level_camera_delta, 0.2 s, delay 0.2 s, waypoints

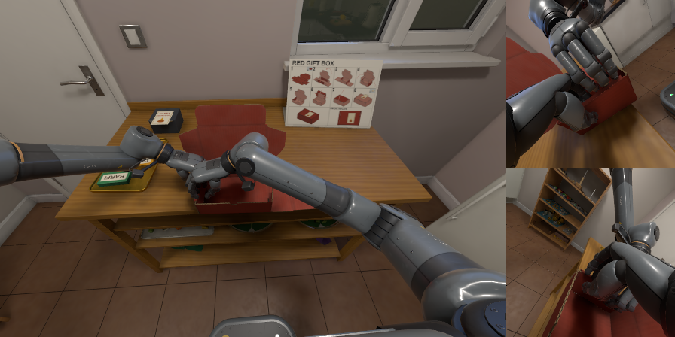R -153 470 334, -28 96 -3, -96 -28 -3, 15, tips 17 31 124, 25 63 124, 6 62 124, -14 63 121. L -178 504 403, 21 98 0, -98 21 -1, 6, tips 17 -36 122, 25 -59 124, 6 -59 124, -14 -62 121. Base. Head -4 47. Camera 1406, 0 73 68, 100 0 0

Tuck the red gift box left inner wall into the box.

R502522500499501497501t500500500i500497501m500504502r499500500 L500501501500500500494t501497499i500502499m500502499r500500499 B500500500
